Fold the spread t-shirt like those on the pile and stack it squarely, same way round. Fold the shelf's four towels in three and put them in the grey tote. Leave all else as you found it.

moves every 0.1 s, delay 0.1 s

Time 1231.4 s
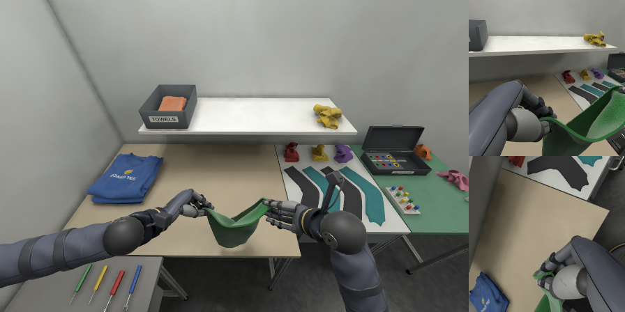C543 R527619323419532549551579533000t515543624i522552626m502549627r488547621l472549609e576637236 L482623321568573510495519402000t516460625i522447627m505449626r488453622l472451609e373586264 E500543

R499506489487502512500e506499498 L490497495502503509500
R499505490488502511500e506498496 L490497496502502508500
R500505491489502510500e499500495 L492497495502502507500
R499504493492501507500 L495498496501502505500
R499502495494501505500 L496499498500501503500
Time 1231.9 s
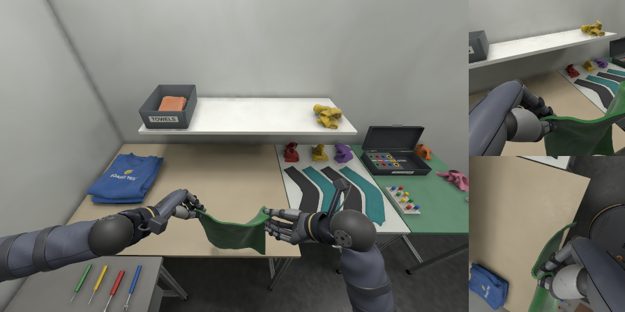C543 R526621317415526546534593511000t515543624i522552626m502549627r488547621l472549609e576637234 L476622319557582511488521403000t516459625i522447627m505449626r488453622l472451609e370580263 E500543

R500501498
L500500500
R500500500
hold
hold
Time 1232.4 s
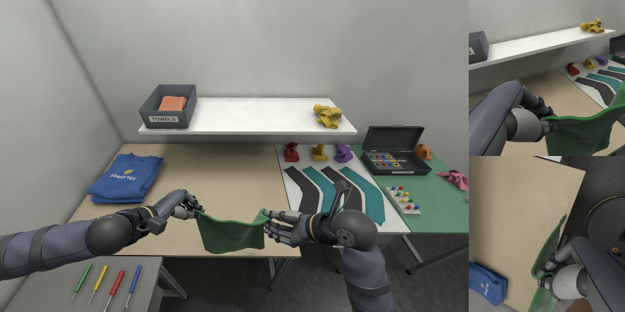C543 R526622316415525546532595508000t515543624i522552626m502549627r488547621l472549609e575638233 L476622319556583510487521403000t516459625i522447627m505449626r488453622l472451609e370579262 E500543

hold
hold
hold
hold
hold
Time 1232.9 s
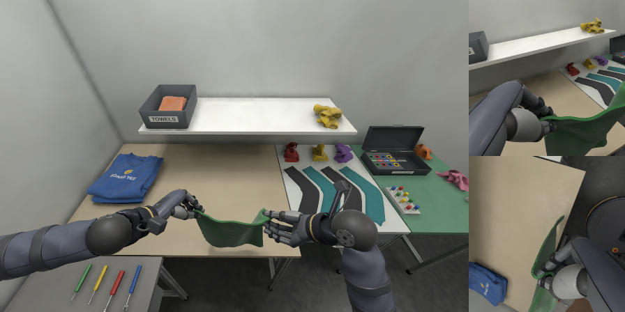C543 R526622316415525546532594508000t515543624i522552626m502549627r488547621l472549609e575638233 L476622319556582510487521403000t516459625i522447627m505449626r488453622l472451609e370579263 E500543

hold
hold
hold
hold
hold
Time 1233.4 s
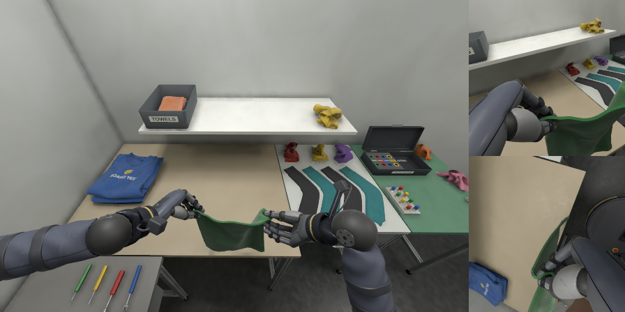C543 R526622316415525546532594508000t515543624i522552626m502549627r488547621l472549609e575637234 L476622319556582510487521403000t516459625i522447627m505449626r488453622l472451609e370579263 E500543

hold
hold
hold
hold
hold
